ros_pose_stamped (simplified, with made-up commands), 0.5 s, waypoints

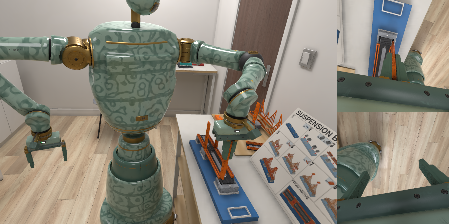R 152 -399 790, 0 0 -100, 0 -100 0, 110. L 540 172 955, 0 0 -100, -26 -96 0, 6. Base. Camera 965 -249 1376, -81 38 -44, 40 92 5
right_pose: {position: {x: 0.1521, y: -0.3985, z: 0.7900}, orientation: {x: 1.000, y: 0.001, z: 0.000, w: 0.001}}
right_gripper: {position: 0.1100}
left_pose: {position: {x: 0.5403, y: 0.1722, z: 0.9547}, orientation: {x: -0.991, y: 0.133, z: 0.001, w: 0.000}}
left_gripper: {position: 0.0059}
base: {forward: 0.0000, left: 0.0000, turn_left: 0.000}

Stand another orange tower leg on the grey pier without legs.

right_pose: {position: {x: 0.1520, y: -0.3982, z: 0.7901}, orientation: {x: 1.000, y: 0.001, z: 0.000, w: 0.001}}
left_pose: {position: {x: 0.5416, y: 0.1728, z: 0.9438}, orientation: {x: -0.991, y: 0.133, z: 0.001, w: 0.000}}
left_gripper: {position: 0.0063}
base: {forward: -0.0002, left: 0.0001, turn_left: 0.000}
